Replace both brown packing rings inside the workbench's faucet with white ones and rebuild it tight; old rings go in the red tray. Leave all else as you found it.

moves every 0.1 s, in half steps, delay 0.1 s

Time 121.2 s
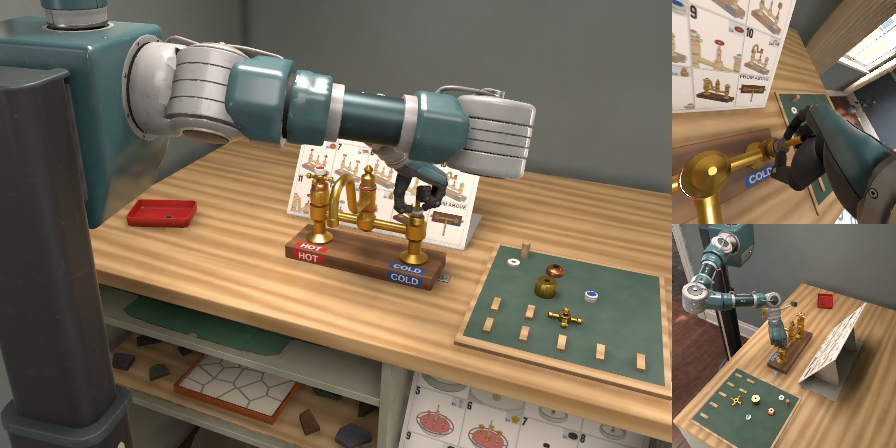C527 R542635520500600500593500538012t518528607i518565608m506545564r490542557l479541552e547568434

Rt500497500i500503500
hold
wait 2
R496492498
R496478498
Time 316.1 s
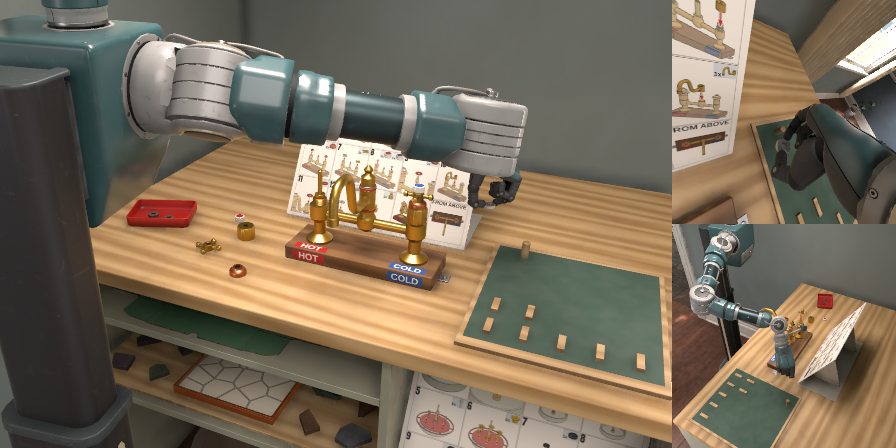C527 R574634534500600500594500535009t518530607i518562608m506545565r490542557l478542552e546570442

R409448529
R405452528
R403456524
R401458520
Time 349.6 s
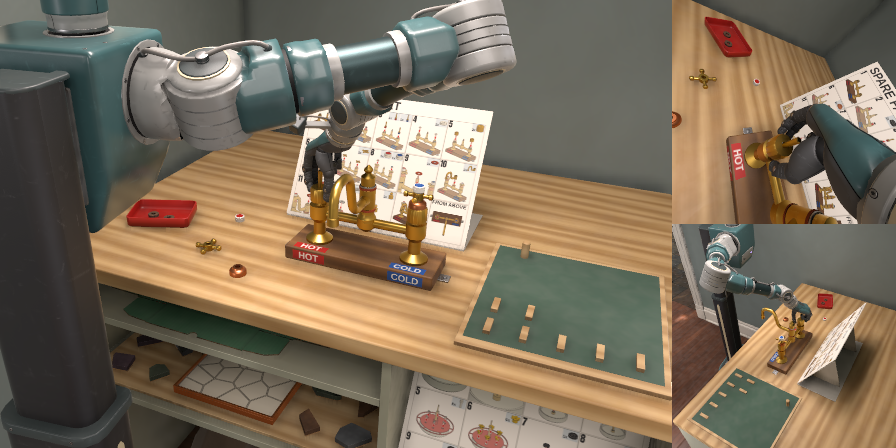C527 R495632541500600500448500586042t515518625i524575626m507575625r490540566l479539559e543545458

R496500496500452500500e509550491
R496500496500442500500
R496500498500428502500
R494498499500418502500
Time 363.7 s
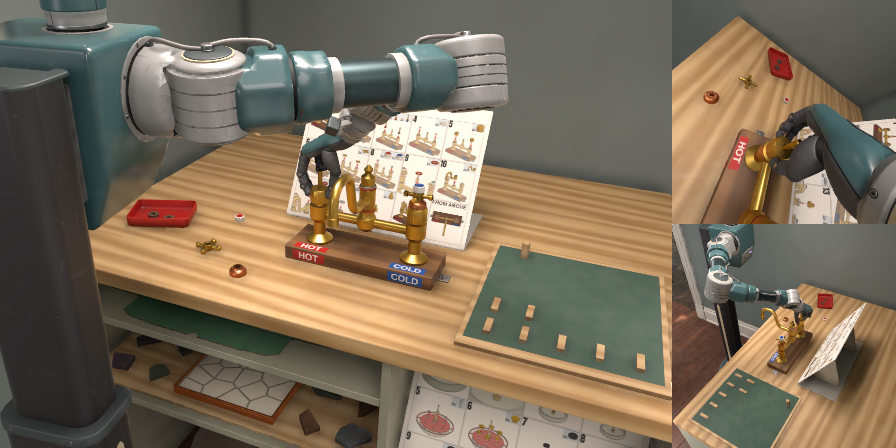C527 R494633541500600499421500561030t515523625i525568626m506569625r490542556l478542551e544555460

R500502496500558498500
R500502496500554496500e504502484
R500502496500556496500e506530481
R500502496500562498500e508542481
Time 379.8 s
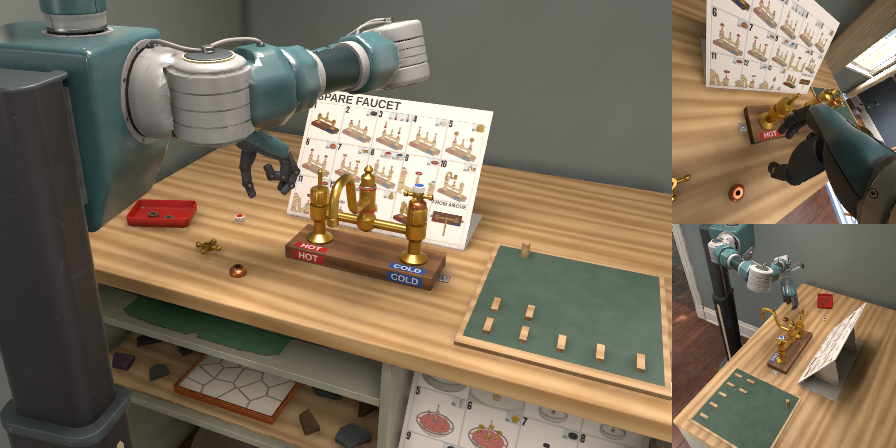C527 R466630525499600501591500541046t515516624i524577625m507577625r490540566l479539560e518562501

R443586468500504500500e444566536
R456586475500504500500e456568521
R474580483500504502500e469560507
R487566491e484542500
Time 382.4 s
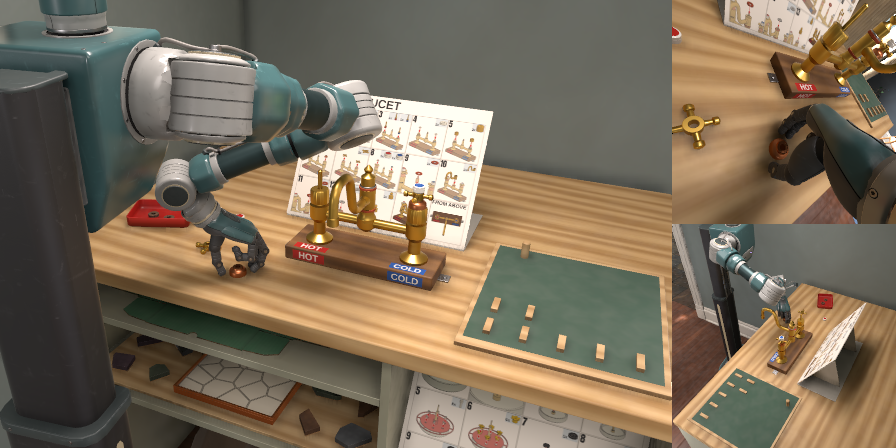C527 R455665518499600501593501537046t515516624i524577625m507577625r490540566l479539560e505584505

R498500498
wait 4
Rm499501501
Rt500501500i500499500m499500501
Rt500505500i500495500m500495500
hold
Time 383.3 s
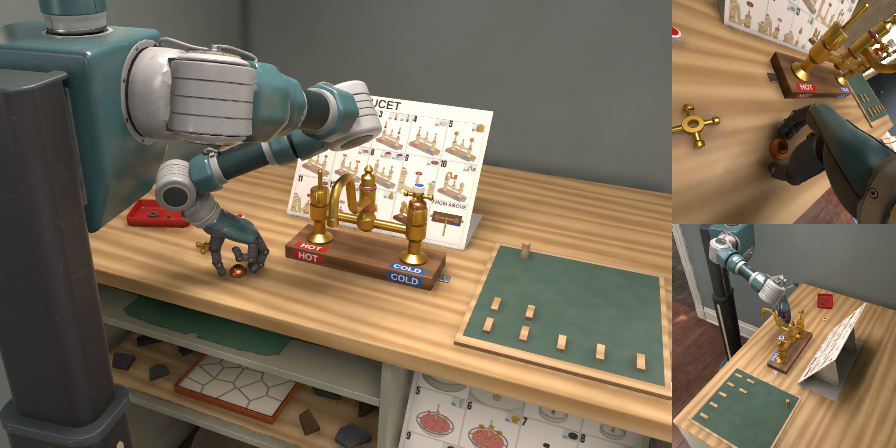C527 R455665518499600501593500537043t515518624i524575625m506576626r490540566l479539560e505584505

R498500498t500505500i500496500m500495500
Rt500504500i500496500m500495500
Rt500504500i500496500m500495500
Rt499504500i500496500m500495500
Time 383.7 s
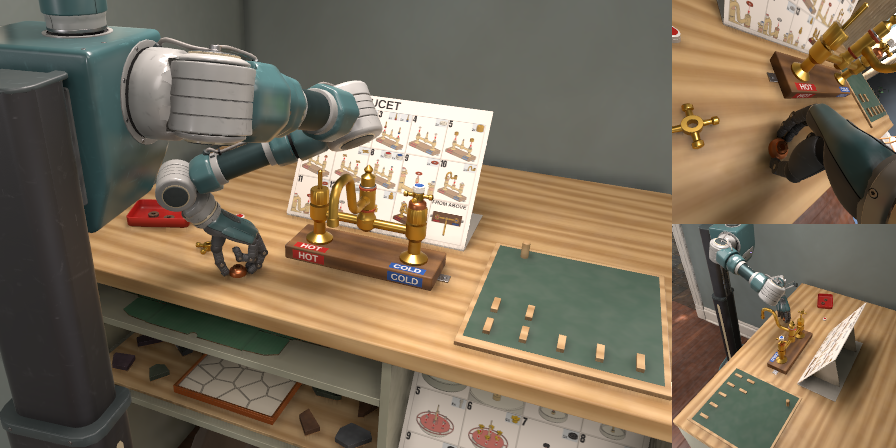C527 R455665517499600501593501537033t516523624i524570625m506570625r490540566l479539560e505584505

Rt499504500i500496500m500495500
Rt500499500i500496500m500500499
Rt500502500i500499500m500499500
Rt501508498i500499499m500497499r500500499l500501498
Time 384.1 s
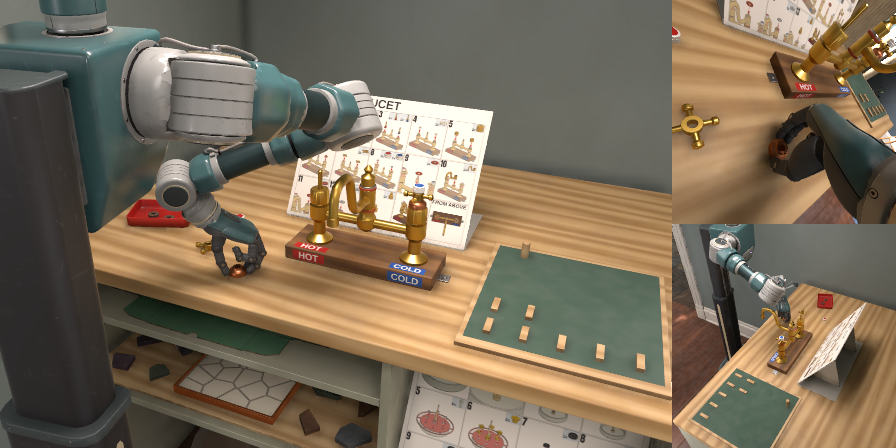C527 R455665518499600501593501537030t515523625i524567626m506568625r490540566l479539560e505584505

Rt501510498i499498499m500496499r500500497l501500497
Rl501500497
Ri499496500m500495499r500500497l501501497
Rr500500497l500500497
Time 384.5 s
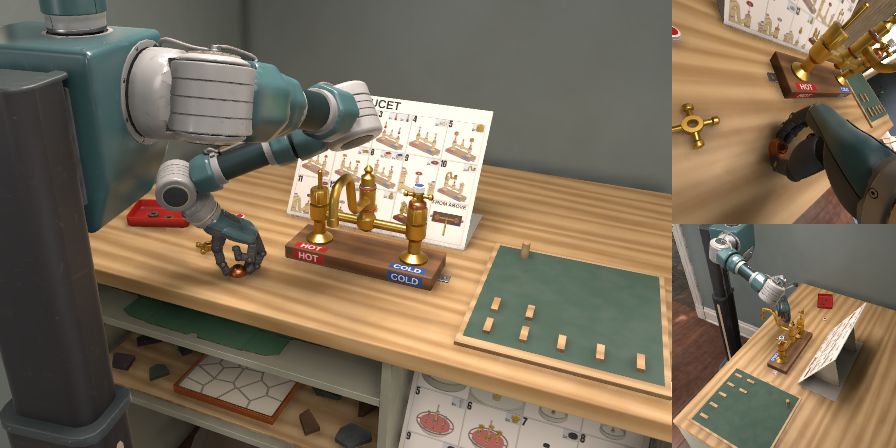C527 R455665518499600501593501537028t515525624i523568625m506567625r490540563l479539556e505585505

Ri500496499r500500497l500500498
Rr500500497l500500498
R498494500r500501497l500501498
R498486500t500509498
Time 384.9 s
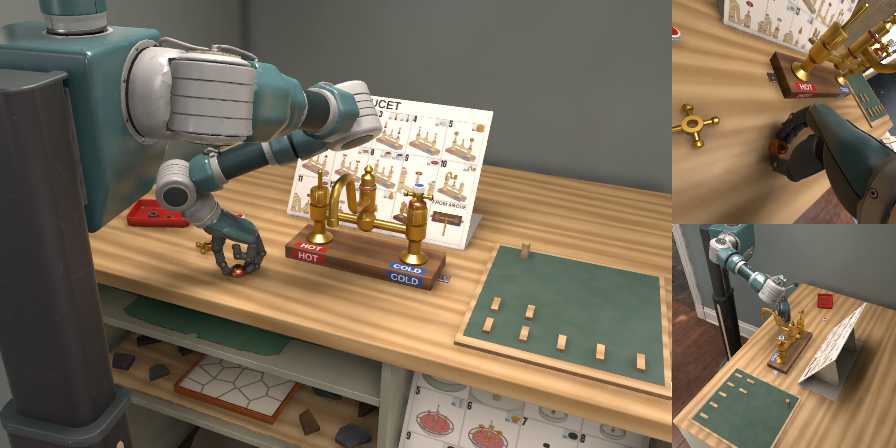C527 R455664518499600501593501537027t515525624i524567625m506567626r490540559l479540553e505584505

R498476498m500495498l500501498
R498468498500500498500r499501499
R498460498
R498454500
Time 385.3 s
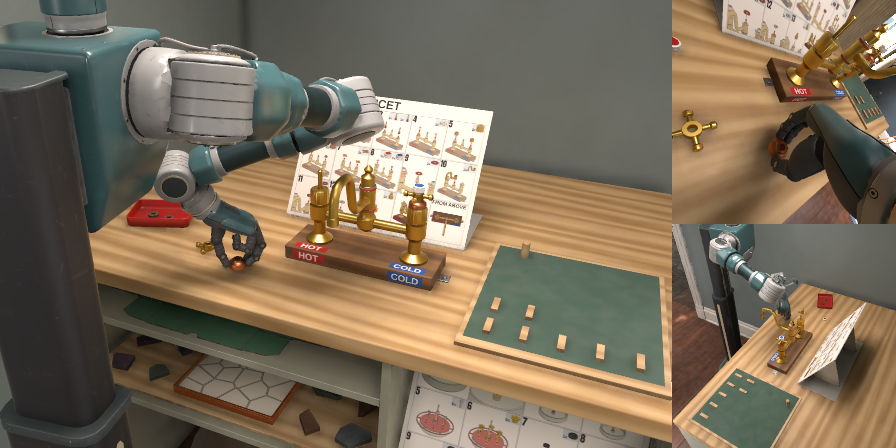C527 R455658517499600501593500537027t515525624i524567625m506567625r490541557l478541552e506581505

R502442502r500501499l500501499e514464501
R509430507e520450500
R523420512e531440491
R534416520498500500500r500501499e538418486
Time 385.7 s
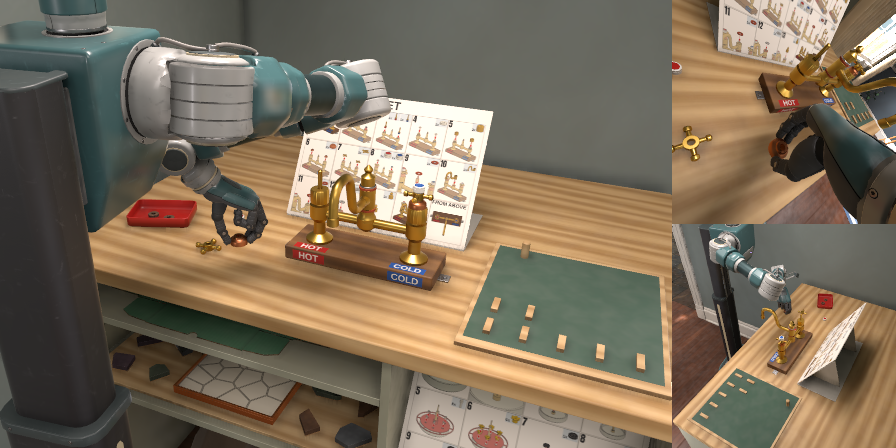C527 R457644519499600501593500537027t515525624i524567625m506567625r490542556l478542551e511572505

R545420527e541406478
R553424532
R559430534
R563434535500500498500
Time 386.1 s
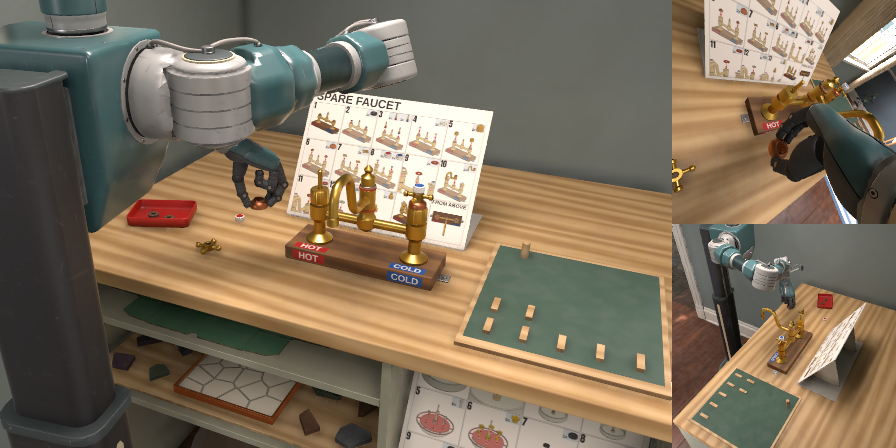C527 R469627526499600501593501537027t515525624i524567625m506567625r490543556l478542551e521555498

R565440537
R568444541
R570452544e536468447
R572462542e531476451
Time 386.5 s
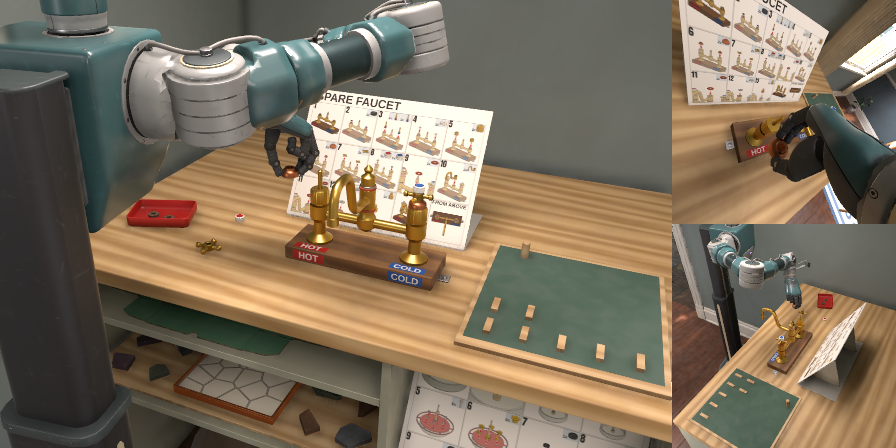C527 R484615535500600500593500537027t515525624i524567625m506567625r490543556l478542551e530547486

R561484535e524490462
R544506525500500498500
R523518514
R506520505
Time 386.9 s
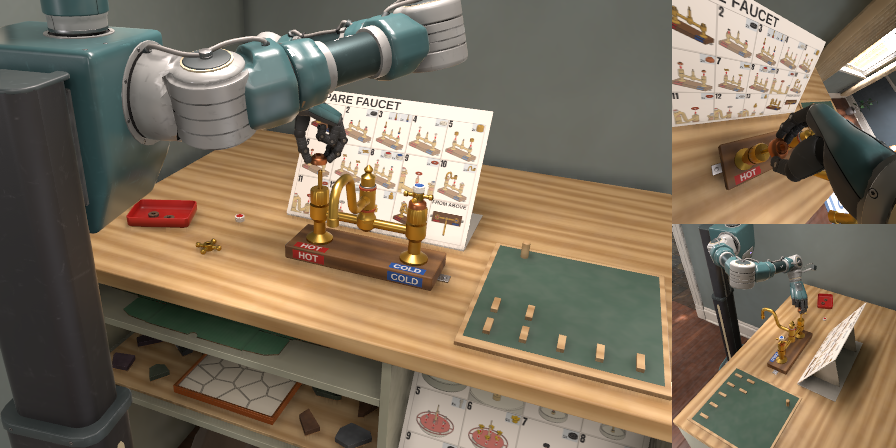C527 R494615541500600500593500537027t515525624i524567625m506567625r490543556l478542551e533547482

R498512498
R496504498
hold
hold
hold
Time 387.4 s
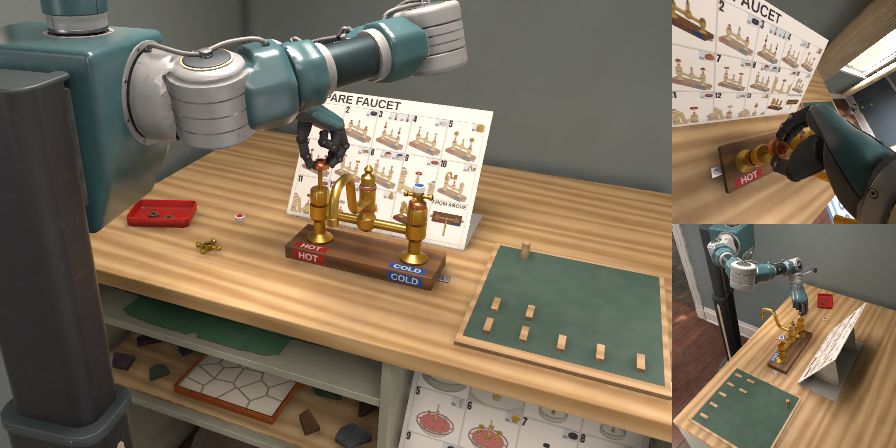C527 R495617541500600500593500537027t515525624i524567625m506567625r490543556l478542551e533548482

hold
R496500498
hold
R496502498
R496504500
R496504500
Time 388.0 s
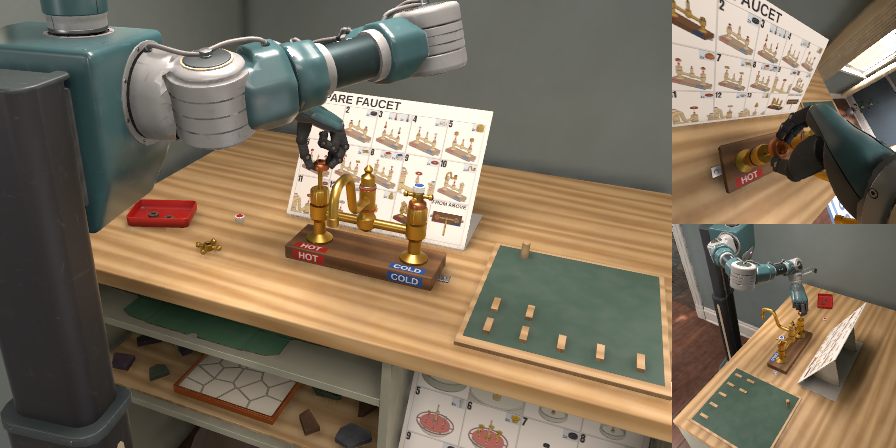C527 R494618541500600500593500537027t515525624i524567625m506567625r490543556l478542551e533548482

R496504498
Rt501508498
R498504498
R498508500
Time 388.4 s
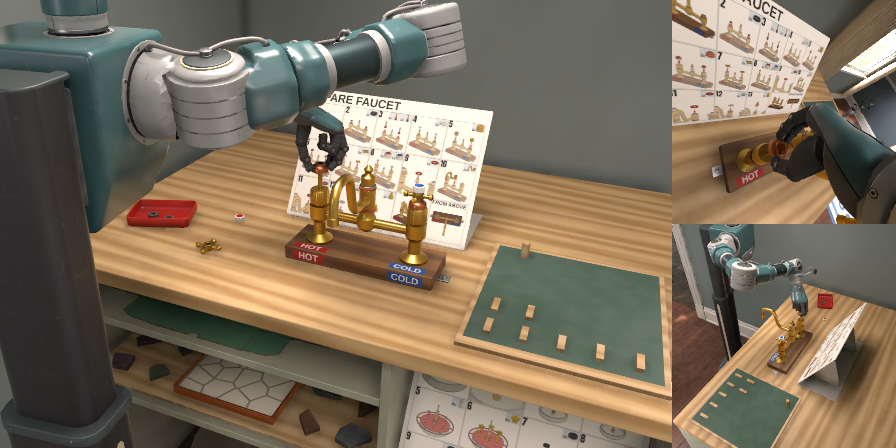C527 R494619541500600500593499537027t515525624i524567625m506567625r490543556l478542551e533549482

R498510500
R496510498
R496510498
R496510498
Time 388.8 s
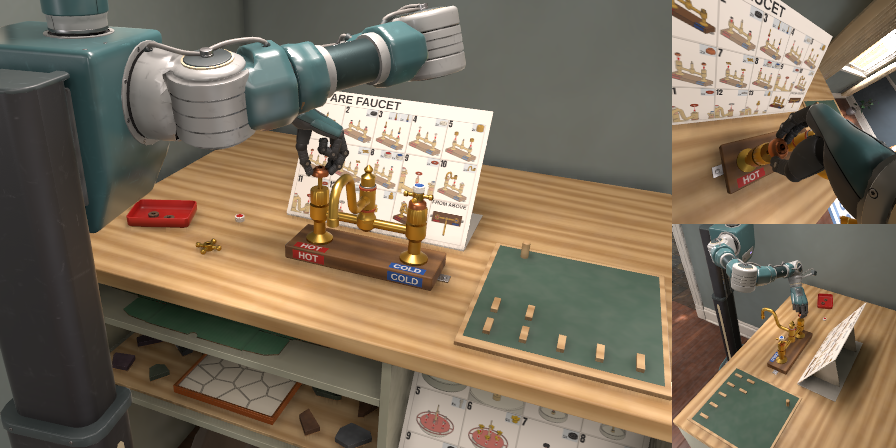C527 R494622541500600500593499537027t516525624i524567625m506567625r490543556l478542551e533550483

R498510498
R498510498
R498510498
R496508500
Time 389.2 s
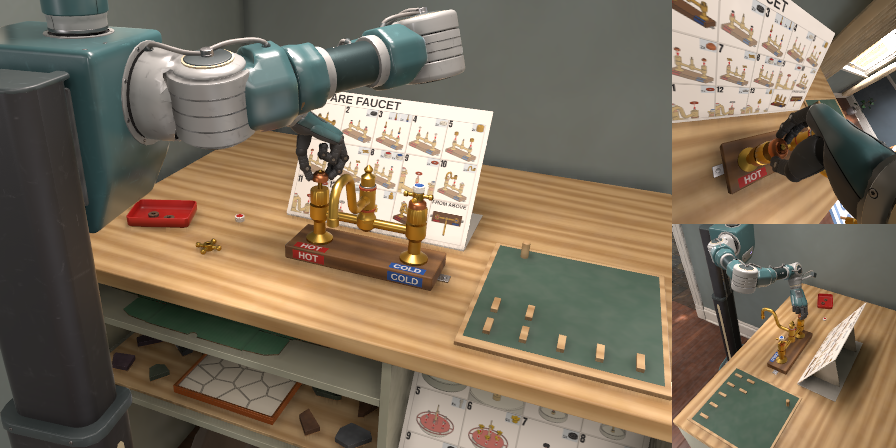C527 R494624541500600500593499537027t516525624i524567625m506567625r490543556l478542551e533552483

R496508500
R496510498
R498510498
R498510498
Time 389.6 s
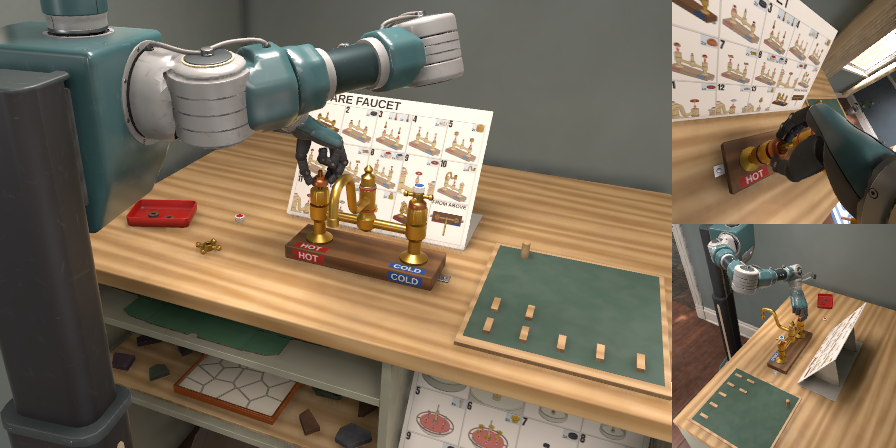C527 R494626541500600500593499537027t516525624i524567625m506567625r490543556l478542551e533553484

R498508498
R496504500
R496502500
R496502498m500494498
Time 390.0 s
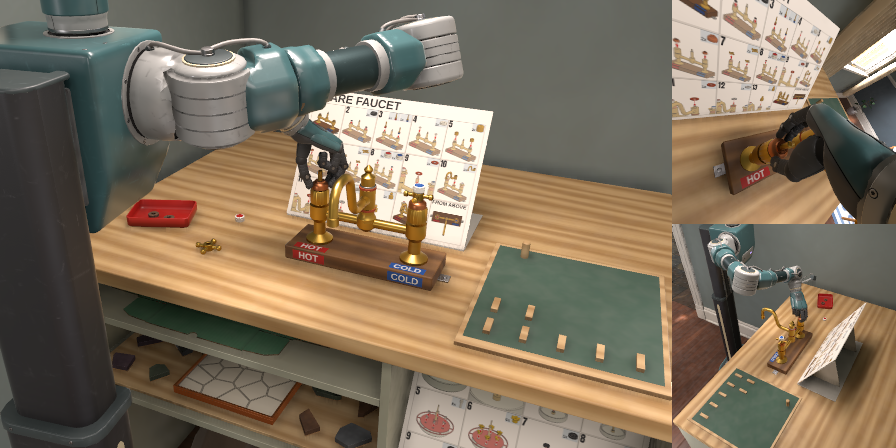C527 R494628541500600500593499537027t516525624i524567625m506567625r490543556l478542551e532554484

R498502498
hold
hold
Rt500508499m499495498
Rt500504500i500499500m500498499
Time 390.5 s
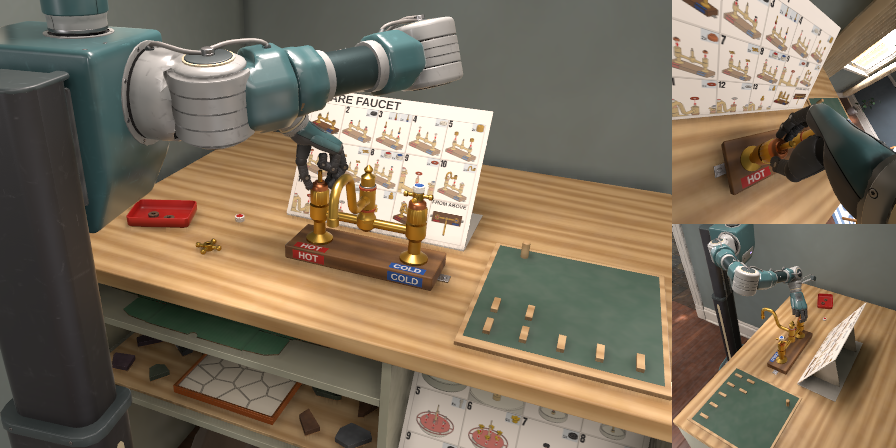C527 R494628541500600500593499537027t516525624i524567625m507567625r490543556l478542551e532554484

Rt500499500i500501500m500501500
hold
Rt500498500i500502500m500502500
Rt500498500i500502500m500502500
Rt500496500i500504500m500504500
Ri500504500m500505500r500500503l500498504
Rt500498500i500504500r500499504l500499503
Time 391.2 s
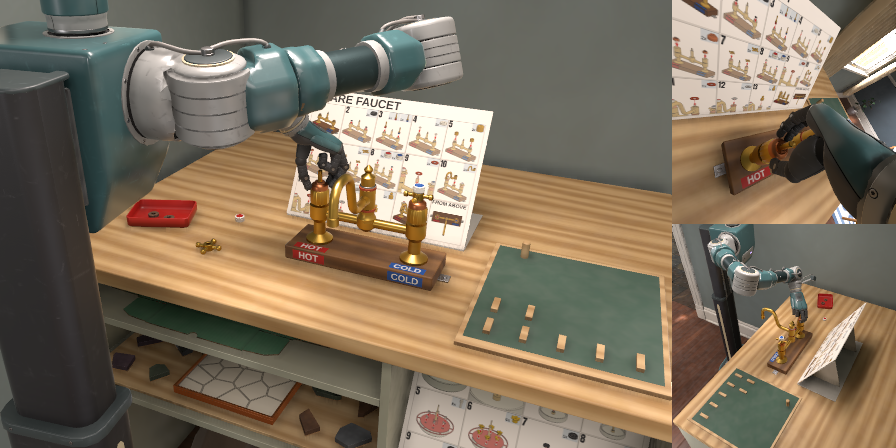C527 R494628541500600500593499537036t515520624i524571625m506571625r490543556l478542551e532554484

Rr500498507l501498506
Rm500501500r500499504l501499503
R496488498r500501503l500500502
R496476498r500500502l500500502e500482496
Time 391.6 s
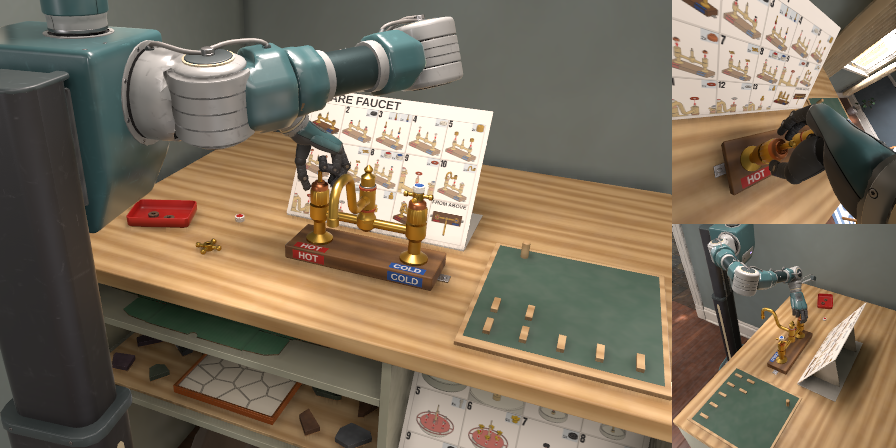C527 R494628541500600500593499537040t515519624i524574625m506574625r490541562l479539556e533554484

R498460500
R498452500r500500502
R498452498r500500502l501500502
R496460498r500499501
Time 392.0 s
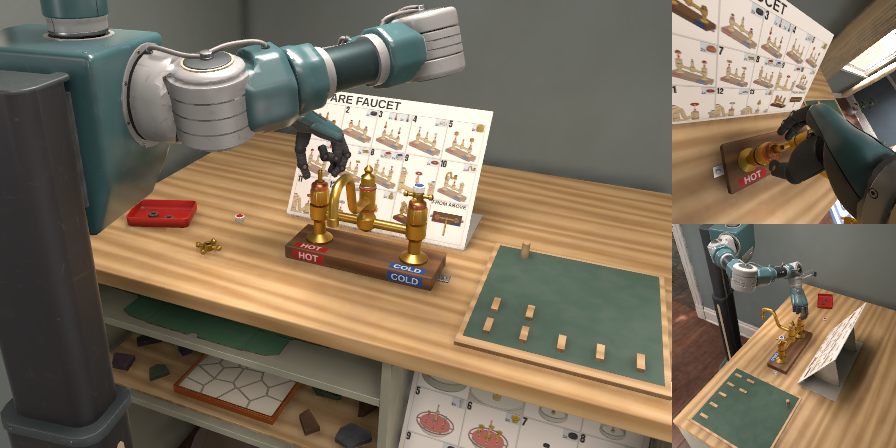C527 R494620541500600501593499537040t515519624i524574625m506574625r490541565l478539558e533549482

R496476500r500499501
R498490500
hold
R498498498
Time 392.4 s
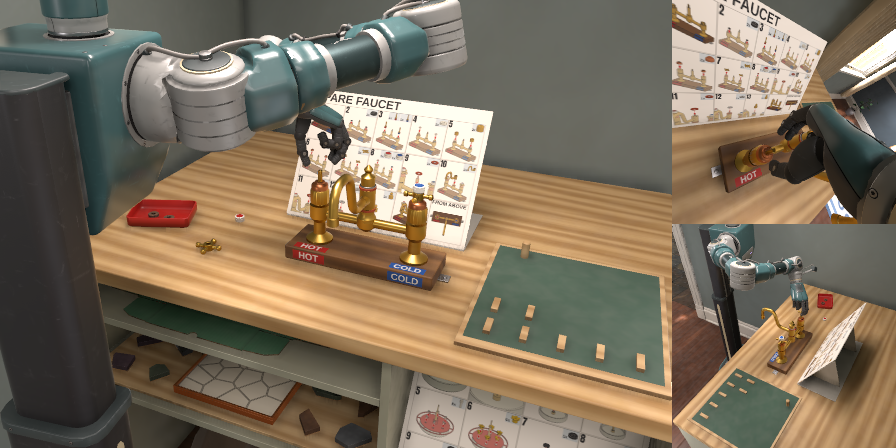C527 R494616541500600500593500537040t515519624i524574625m506574625r490540566l479539560e533548482

hold
Rt499498500i499503501m500498499
Rt499491501i497512502m499486491
Rt499480501i495522501m499473473
Rt500474499i493525498m499473462
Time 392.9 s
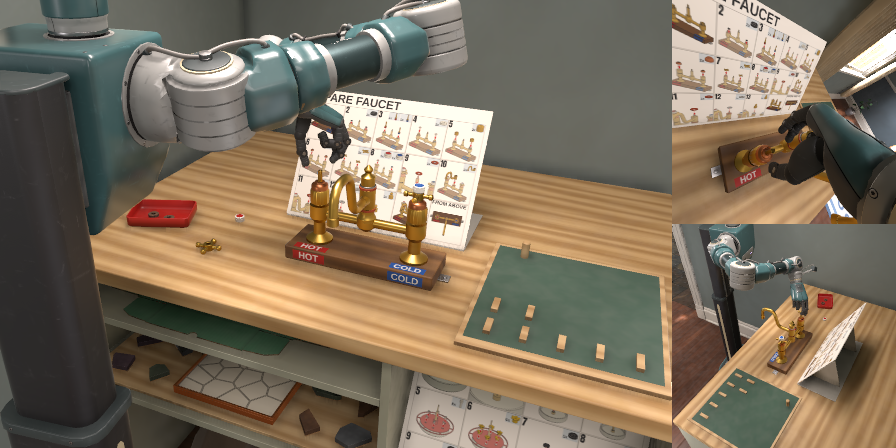C527 R494615541500600500593500537048t514510626i521587627m505558614r490540566l479539560e533548481

Rt501478497i494518496m501487465
Ri496509497m501498479
Rm501498491
Rt500498500m500499494
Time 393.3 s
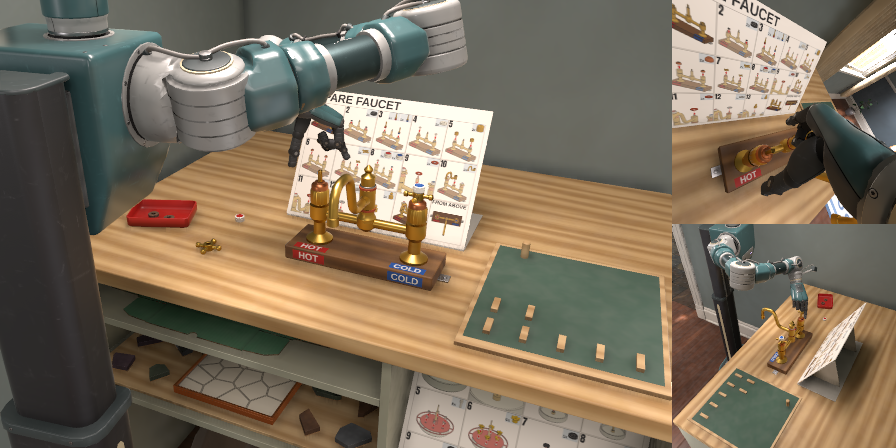C527 R494616541500600500593500537070t515489623i515602625m506545579r490540566l479539560e533548481

Rm500499496
hold
hold
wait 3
R476492499t500505501i500495501e490486515
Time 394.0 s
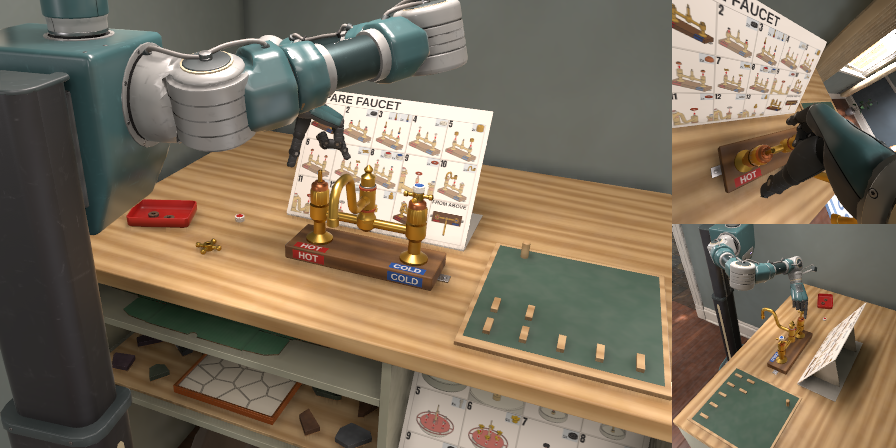C527 R494616541500600500593500537071t515488623i515603625m506544574r490540566l479539560e533548481

R454490499t500510502i500489501
R425506502500498500500t500514501i500489500
R407530502498496500500t500513500
R401542502t500510499i500493499
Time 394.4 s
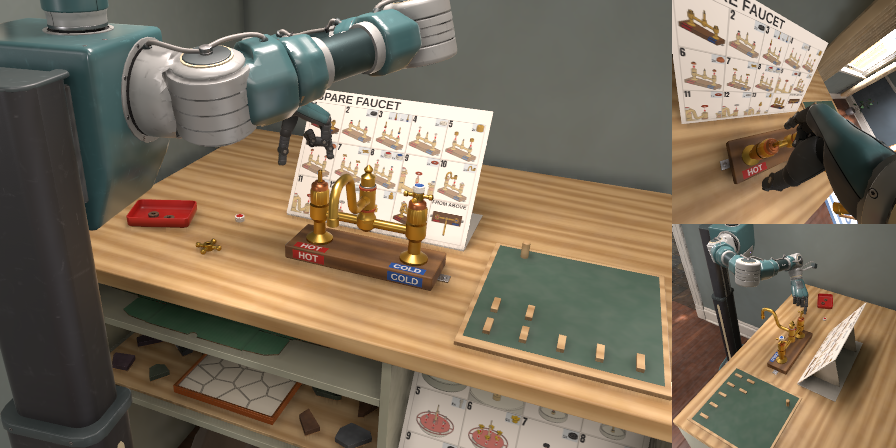C527 R483616541500600500592500538052t515500625i515591626m506544574r490540566l479539560e525548492

R401548500500496500500t500511500i500489500e434528570
R403554500t500513500i500487500
R405558500502496500500t500512500i500488500
R408562498t500510500i500495500
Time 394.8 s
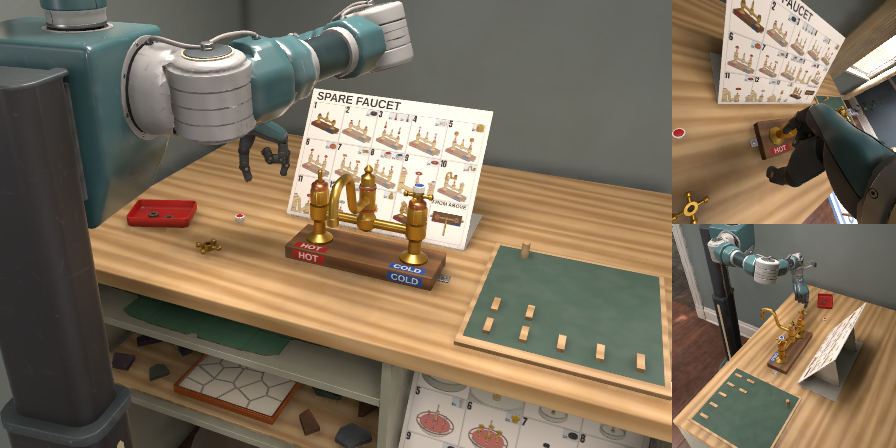C527 R463627542501600500592499540031t515514624i515578625m506544574r490540566l479539560e510556507

R412562499500496500500t500501500i500495500e425546544
R415566501500496500500t500501500e424544538
R419568502500496502500t500499500i500499500
R432572499500496502500t500506499i500495499m500500499r500500499l500500499
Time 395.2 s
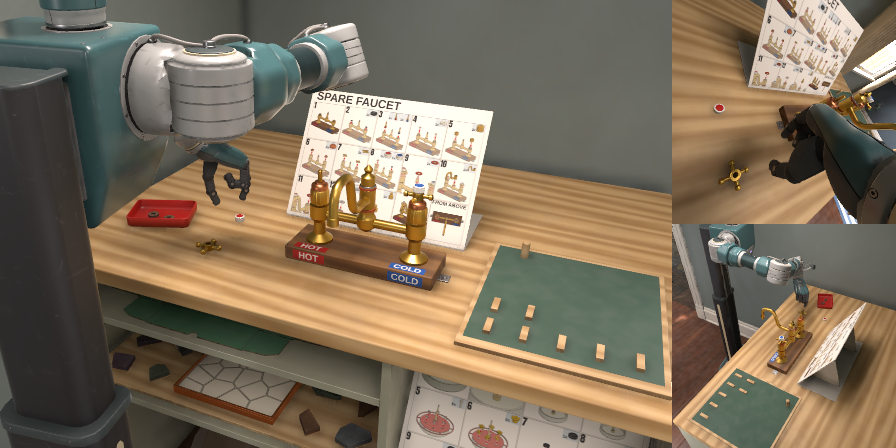C527 R444641542501600500590499543024t515519624i515572625m506544574r490540566l479539560e493566515

R448570499t500502500i500499500m500500501r499500500l500499500
R472560499502498500500t500502500i500498500m500500501r499500500l500499500
R490546499t500505499i500494499m500500498r500500498l500500498
R498532498t499500500i499500500m500501500r501500500l500501500
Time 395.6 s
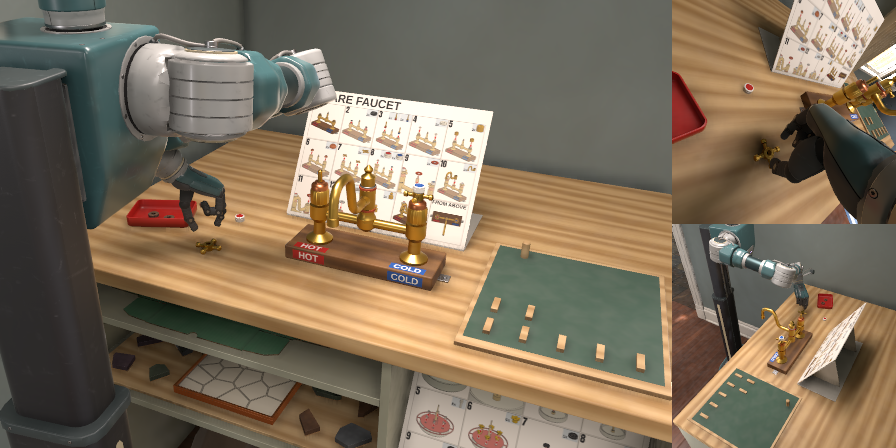C527 R435654542501600500590500544020t515522624i515571625m506543574r490540566l479539560e486574516

R500520498t500499500i500502500m500500501e496506500
Rm500500501l500500501
R498502500
hold
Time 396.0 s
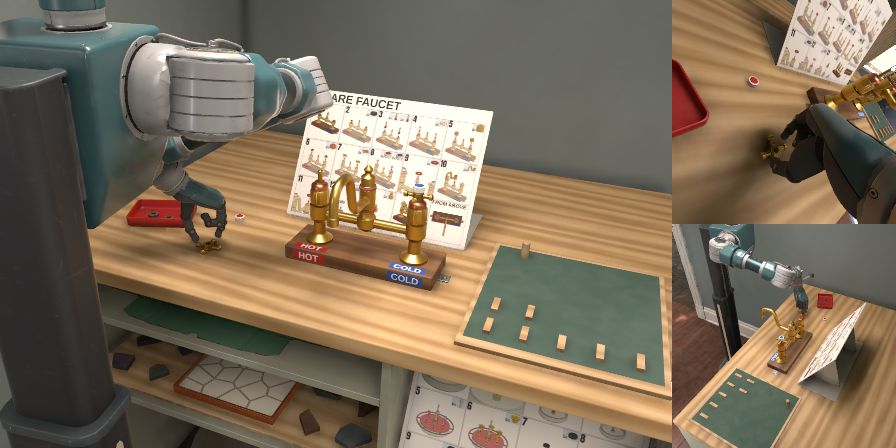C527 R436659542500600500590500544020t515522624i516571625m506544574r491540566l478539559e485577516

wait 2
R500502496
R501504494
R500506496
R498508498
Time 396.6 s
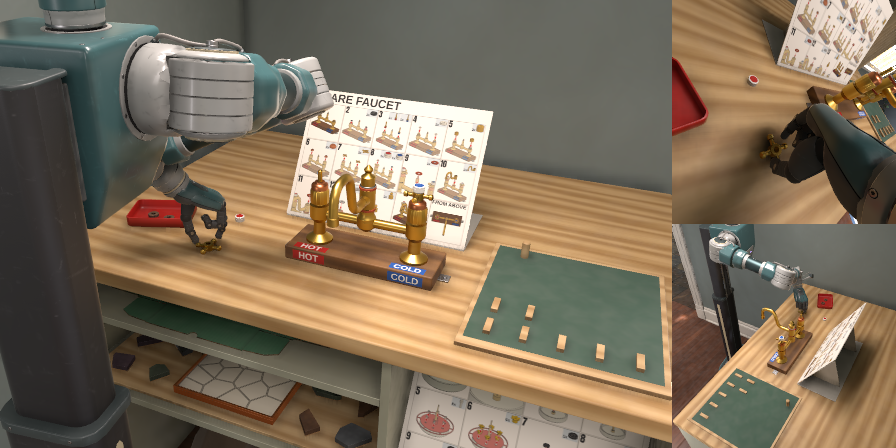C527 R436660542500600500590500545020t515522624i516571625m506544574r491540566l478539559e485577516

R498510498
R498508498
R498508498
R498508498
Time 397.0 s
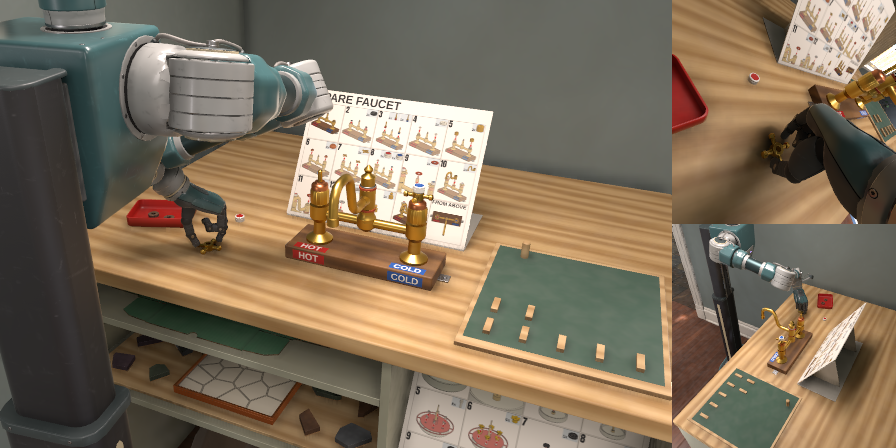C527 R436662542500600500590500544020t515522624i516571625m506544574r491540566l478539559e485579516

R498508498
R498508500
R498508500
R498506500
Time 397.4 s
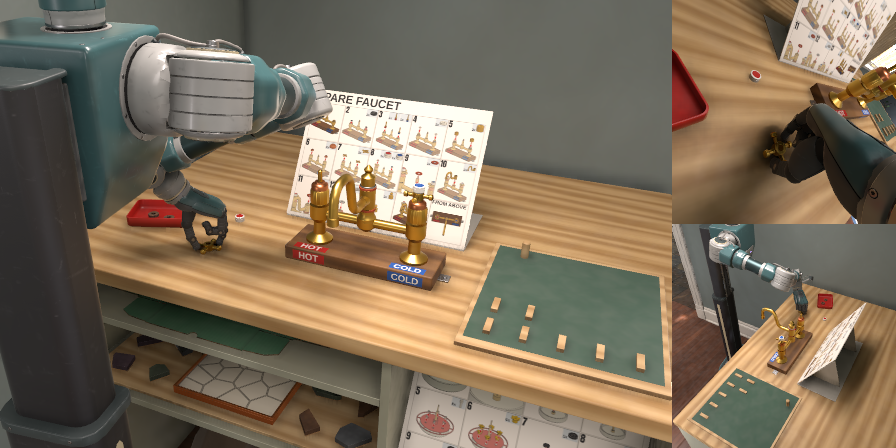C527 R436664542500600500590500544020t515522624i516571625m506544574r491540566l478539559e484579515

R498504498
R498504498
R498506498
R498500498t500503500i500498500
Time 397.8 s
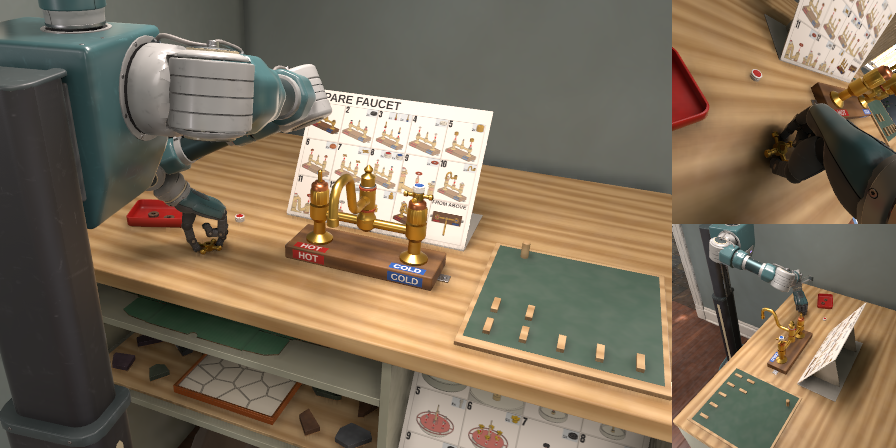C527 R436665542500600500590500544020t515522624i516571625m506544574r491540566l478539559e484580515

Rt500507499i500494499m500500497r499500498l501500498
R498500500t500508499i500493499r500500497
Rt500507499i500493499m500500497l501501497
Rm500500497r500500497
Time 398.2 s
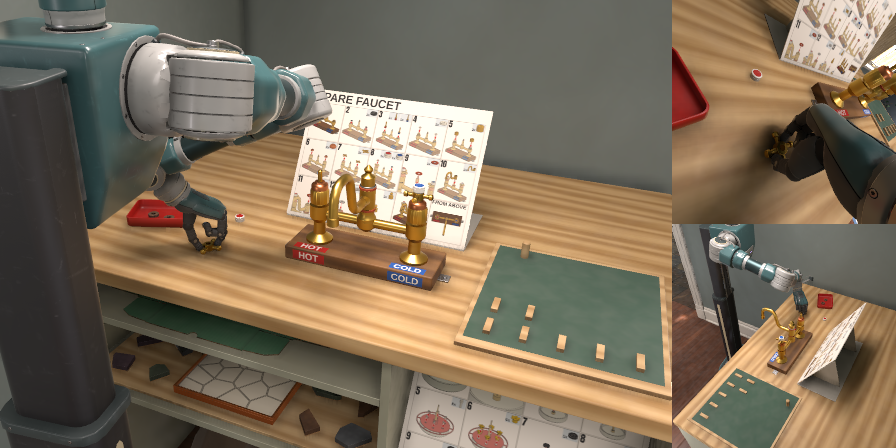C527 R436665542500600500590500544010t515530623i516565624m506543571r490540563l479539557e484580515

Rt500502500m500500497r500500497l501500498
Rt500502500m500500497l500500498
Rt500501500i500499500m500500497r500500497l500500498
Rm500501498r499501498
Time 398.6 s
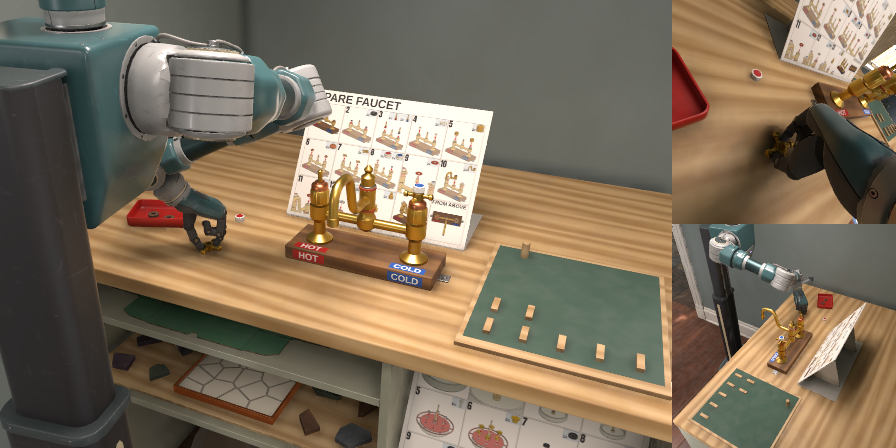C527 R436665542500600500590500544008t515530623i516564624m506543568r491540560l479540555e484580515

Rm500501500l500501499
R498494498m500500501r500501500
R498488498r500501501l500500501
R498478498i500498500
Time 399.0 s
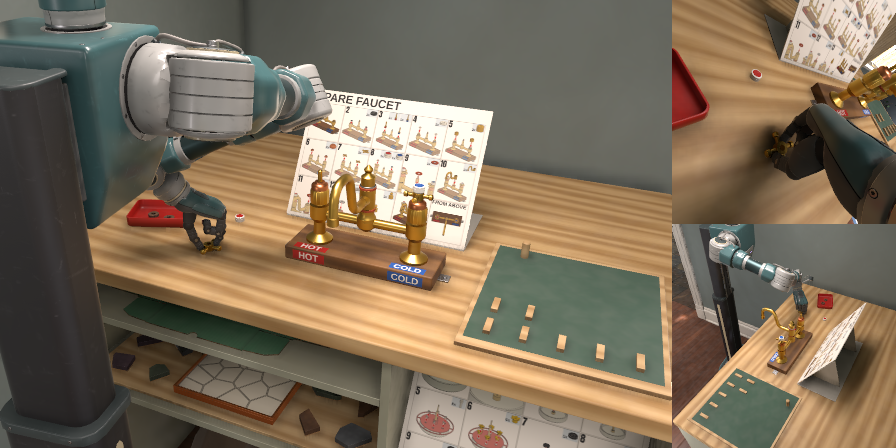C527 R436664542500600500590500544009t515530623i515564624m507544567r490541559l479541554e484580515

R498470500
R498460500t500501500
R498456498t500503500i500498500
R508450497t500499501i500501501m500500507r500499506l501499505e518466502
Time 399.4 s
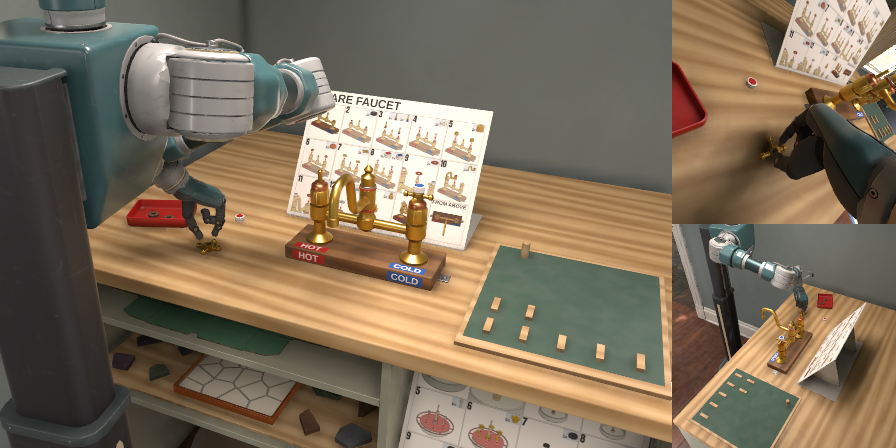C527 R436657542500600500590500544007t515531623i516563625m507544567r490541560l478540555e486577516

R510462499t500502501i500498501
Ri500497501
Rt499504500i500495500l500500501
Rt500504500i501494500
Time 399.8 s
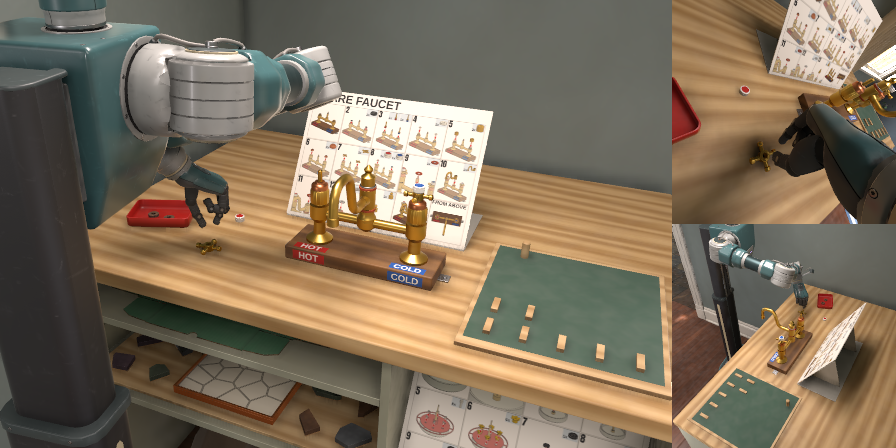C527 R438651542500600500590500544003t515534624i516560626m507544574r490540566l479539560e488572516

Rt500504500i501494500
R498498498t500504500i501494500
Rt499500500
R496512498t500493500i499509499
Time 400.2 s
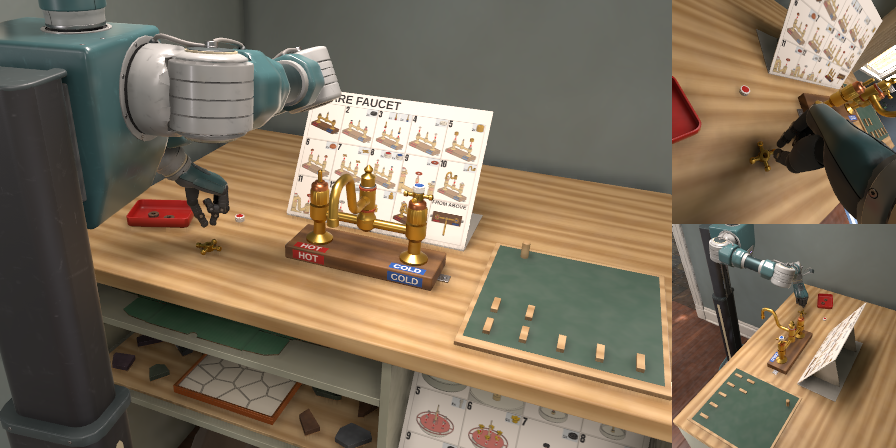C527 R437651542500600500590500544000t515538624i517554626m507544574r490540566l479539560e488572516

R492532497t500487500i498516499
R490542497t500485500i498518500
R492538497
R494524497i500505500
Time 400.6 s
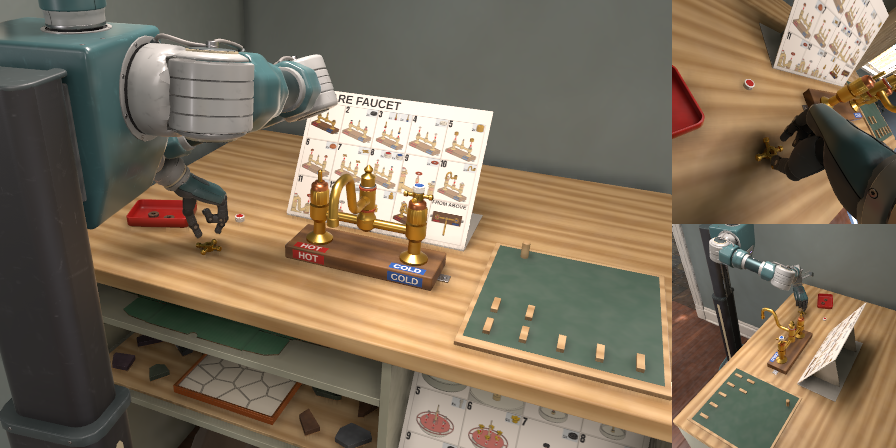C527 R436658541500600500590500544019t515523624i515571626m507544574r490540566l479539560e486577515

R496510498
hold
hold
hold
R498500500
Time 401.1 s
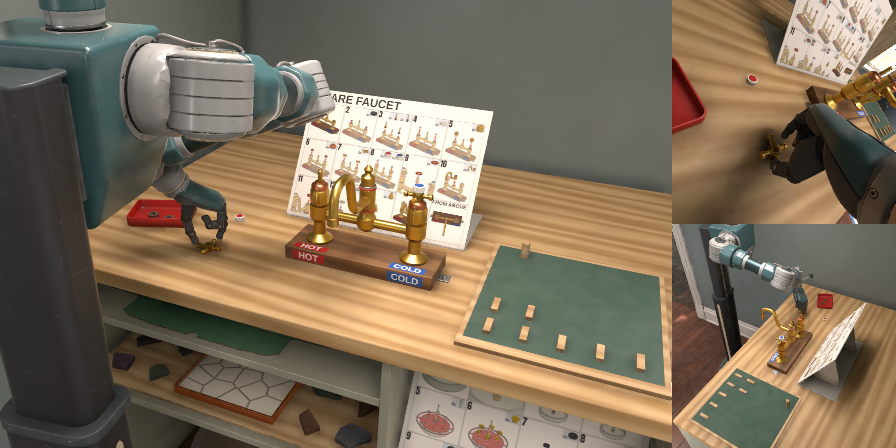C527 R436660541500600500590500544022t515521624i515572625m507544574r490540566l479539560e486578515

R500504500
R500508498
R500508498
R498508500
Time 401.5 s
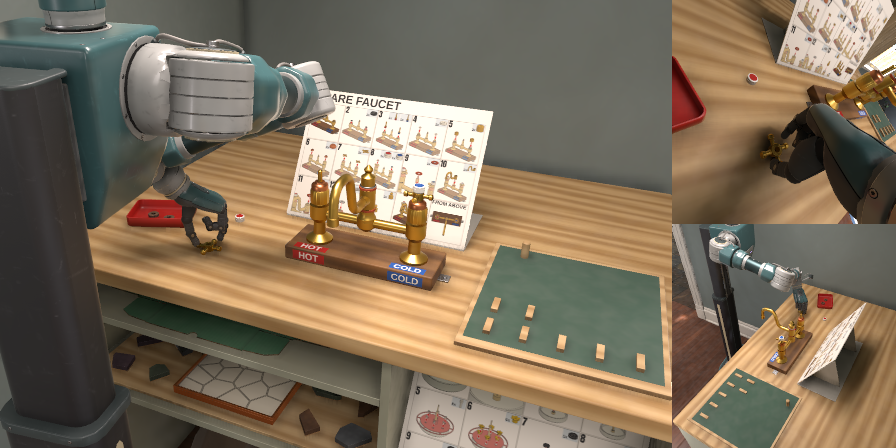C527 R436661541500600500590500544022t515521624i515572625m507544574r490540566l479539560e486579515

R498508500
R498508498
R498508498
R498508498
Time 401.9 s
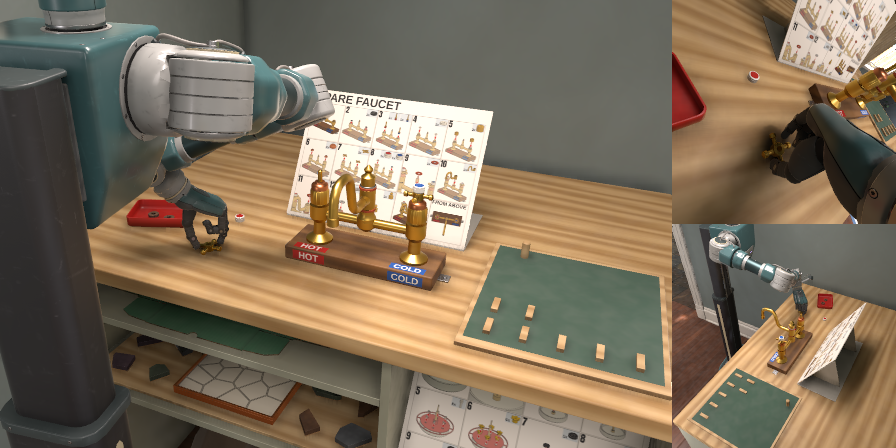C527 R436663541500600500590500544022t515521624i515572625m507544574r490540566l479539560e485580515

R498508500e496498502
R498506500
hold
hold
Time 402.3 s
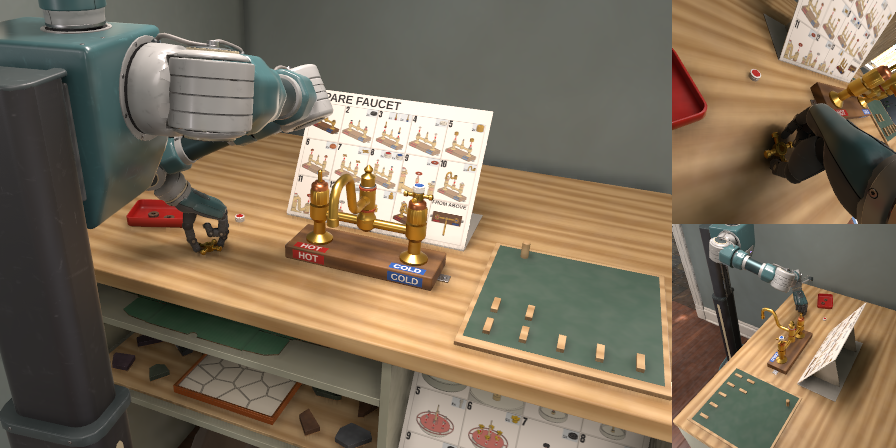C527 R436664541500600500590500544022t515521624i515572625m507544574r490540566l479539560e485580515

Rt500502500i500499500
Rt500505500i500495500
Rt500505500
Rt500505500i500495500
Rt500504500i500495500
Rt500504500i500495500
